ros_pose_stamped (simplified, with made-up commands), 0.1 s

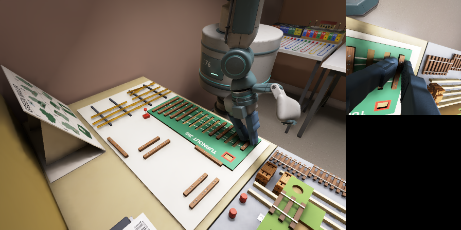R 313 360 711, -12 35 -93, -11 93 36, 13. Base. Camera 744 575 1126, -43 -67 -60, -83 56 -2
pose: {position: {x: 0.3132, y: 0.3601, z: 0.7108}, orientation: {x: 0.067, y: -0.980, z: -0.180, w: 0.051}}
gripper: {position: 0.0128}
base: {forward: 0.0000, left: 0.0000, turn_left: 0.000}

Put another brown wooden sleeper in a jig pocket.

pose: {position: {x: 0.3209, y: 0.3536, z: 0.7287}, orientation: {x: 0.066, y: -0.980, z: -0.181, w: 0.050}}
base: {forward: 0.0002, left: -0.0001, turn_left: 0.000}
